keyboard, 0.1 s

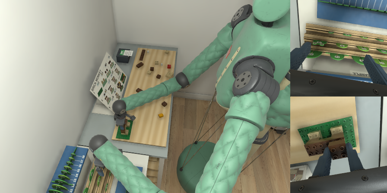R -162 1241 786, 0 100 0, -13 0 -99, 31. L -213 1084 457, 0 100 0, -23 0 -97, 110. Base. Camera 2112, -1 77 64, 100 1 0

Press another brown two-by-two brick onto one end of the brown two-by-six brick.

R> f2 x10 L> w1
